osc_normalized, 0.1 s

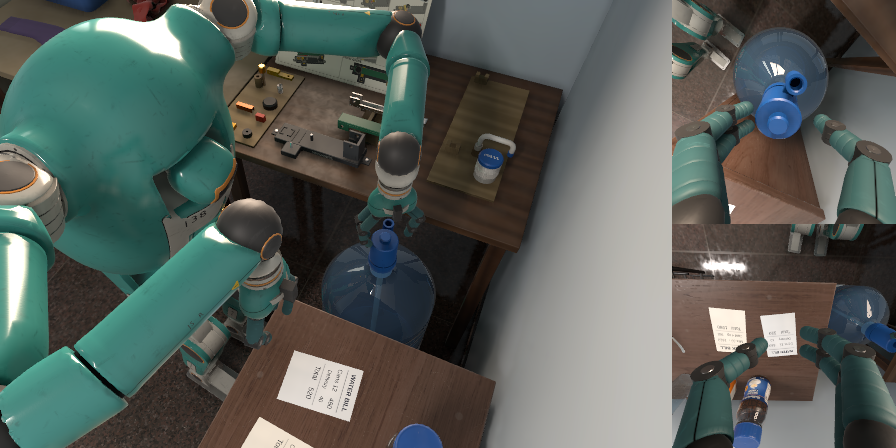R 385 -153 272, 0 0 -100, -16 99 0, 35, tips 0 -27 145, 12 25 147, -12 25 147. L 440 162 131, 0 1 -100, 79 62 1, 66, tips 0 42 145, 12 -41 146, -12 -42 147. Base. Camera 620 -383 963, -28 51 -82, 88 48 0

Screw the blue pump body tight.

[0.000, 0.000, 0.000, 0.000, 0.000, 0.000, 0.44, 0.000, 0.000, 0.000, 0.000, 0.000, 0.000, 0.000, 0.000, 0.000, -0.002, 0.003, -0.044, 0.002, 0.000, 0.069, -0.05, 0.000, 0.000, 0.000, 0.000, 0.000, 0.000, 0.000, 0.000, 0.000, 0.000, 0.000, 0.000]
